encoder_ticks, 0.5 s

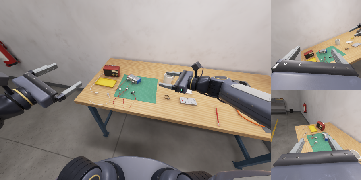R joints -10 2 -12 110 64 47 66, 482 -115 307, 55 78 -30, 84 -51 19, 83. L joints -19 -48 -21 122 21 31 101, 333 299 409, 93 -36 -7, -36 -85 -39, 110. Torso joints 471. Camera 52 8 636, 71 6 -70, 9 -100 0
1938,2068,1908,3298,2776,2583,2795,83,1835,1502,1806,3432,2291,2398,3195,110,471

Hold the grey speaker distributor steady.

1899,2292,1920,3147,2712,2491,2960,83,1835,1502,1806,3431,2291,2398,3195,110,471
